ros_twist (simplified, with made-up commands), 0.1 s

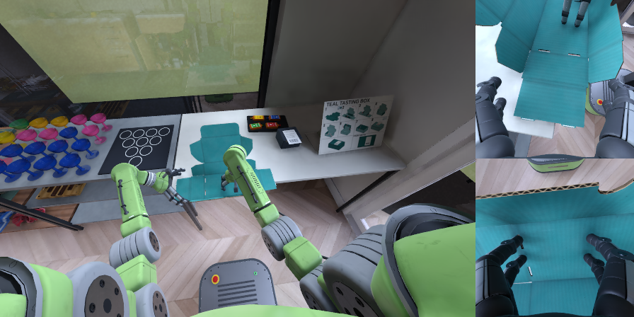R 500 -44 779, 7 0 -100, 5 100 0, 100, tips 18 -58 146, 18 58 146, -18 58 147, -18 -58 147. L 514 214 794, 10 -66 -74, -99 -15 0, 126, tips 19 88 138, 18 -88 138, -18 -88 138, -18 88 138. Base. Head -7 52. Camera 108 -8 1499, 61 -7 -79, -12 -99 0

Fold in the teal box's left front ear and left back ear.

right_twist: {linear: {x: 0.062, y: 0.006, z: 0.008}, angular: {x: -0.02, y: -0.12, z: 0.09}}
right_gripper: {position: 0.100}
right_thumb: {thumb_x: 0.000, thumb_y: 0.000, thumb_z: 0.000}
right_index: {index_x: 0.000, index_y: 0.000, index_z: 0.000}
right_middle: {middle_x: 0.000, middle_y: 0.000, middle_z: 0.000}
right_ring: {ring_x: 0.000, ring_y: 0.000, ring_z: 0.000}
left_twist: {linear: {x: 0.000, y: 0.000, z: 0.000}, angular: {x: 0.00, y: 0.00, z: 0.00}}
left_gripper: {position: 0.126}
left_thumb: {thumb_x: 0.000, thumb_y: 0.000, thumb_z: 0.000}
left_index: {index_x: 0.000, index_y: 0.000, index_z: 0.000}
left_middle: {middle_x: 0.000, middle_y: 0.000, middle_z: 0.000}
left_ring: {ring_x: 0.000, ring_y: 0.000, ring_z: 0.000}
cmd_vel: {linear: {x: 0.000, y: 0.000}, angular: {z: 0.00}}
head: {pan: 0.00, tilt: 0.00}
